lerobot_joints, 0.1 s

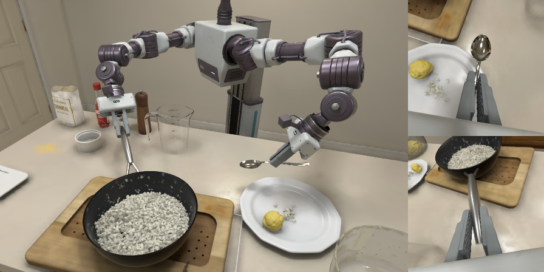R joints 91 -20 -84 31 -47 22 -114, 613 325 120, 9 79 -60, 99 -12 -1, 16. L joints 51 113 -60 82 -66 45 -144, 289 628 107, 43 -35 -83, -61 -79 1, 6. Torso joints 700. Camera 747 1030 544, -44 -73 -52, -87 50 3
{"right_j1.pos": 90.8, "right_j2.pos": -20.2, "right_j3.pos": -83.8, "right_j4.pos": 30.7, "right_j5.pos": -46.6, "right_j6.pos": 22.2, "right_j7.pos": -113.7, "right_grip.pos": 15, "left_j1.pos": 51.2, "left_j2.pos": 113.3, "left_j3.pos": -59.8, "left_j4.pos": 82.2, "left_j5.pos": -66.5, "left_j6.pos": 44.7, "left_j7.pos": -144.2, "left_grip.pos": 6, "t1.pos": 700.1}

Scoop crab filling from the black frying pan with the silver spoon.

{"right_j1.pos": 91.0, "right_j2.pos": -20.3, "right_j3.pos": -84.0, "right_j4.pos": 30.4, "right_j5.pos": -46.8, "right_j6.pos": 22.9, "right_j7.pos": -113.8, "right_grip.pos": 1, "left_j1.pos": 47.8, "left_j2.pos": 110.1, "left_j3.pos": -49.8, "left_j4.pos": 82.6, "left_j5.pos": -69.1, "left_j6.pos": 40.5, "left_j7.pos": -131.5, "left_grip.pos": 0, "t1.pos": 699.0}
